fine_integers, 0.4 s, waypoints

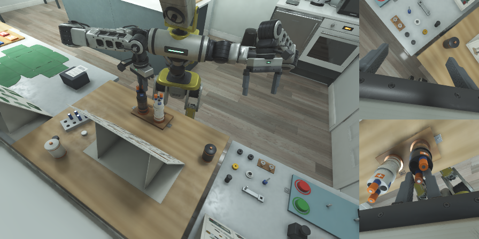R 285 -117 176, 0 0 -100, -54 -84 0, 22. L 337 373 303, 45 16 -88, 34 -94 0, 110. Base. Camera 901 140 704, -65 -7 -75, -19 98 7
28542,-11735,17567,-30087,8895,-7,2160,33718,37294,30349,-29194,-5191,-7459,11000,0,0,0

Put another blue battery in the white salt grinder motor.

30109,-15080,21553,-30319,8024,-19,2160,33717,37293,30351,-29193,-5191,-7460,11000,-4,-1,0
